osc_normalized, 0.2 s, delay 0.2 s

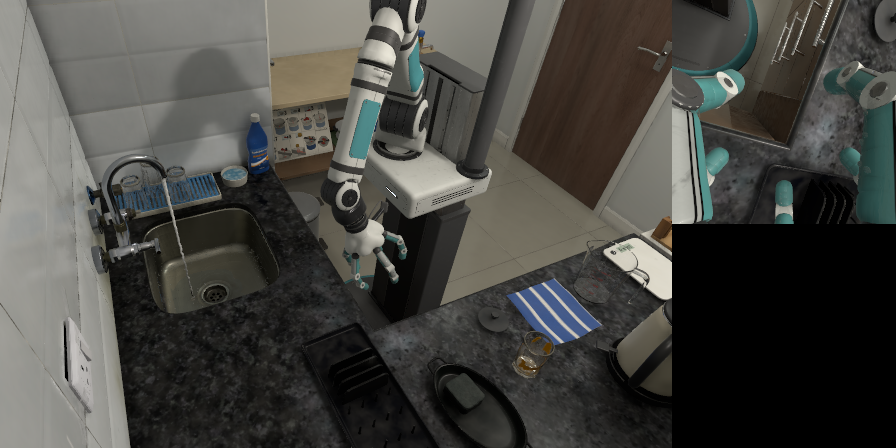R 284 269 981, -38 22 -90, 54 84 -2, 111, tips 0 -63 146, 60 -20 147, 37 52 147, -38 52 146, -60 -19 147. Base. Camera 797 886 1804, -39 -64 -66, -87 49 5

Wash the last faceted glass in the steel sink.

[-0.173, 0.303, -0.020, 0.095, 0.031, -0.007, -0.41, 0.000, 0.000, 0.000, 0.000, 0.000, 0.000, 0.000, 0.000, 0.000, 0.000, 0.000, 0.000, 0.000, 0.000, 0.000, 0.000, 0.000, 0.000]
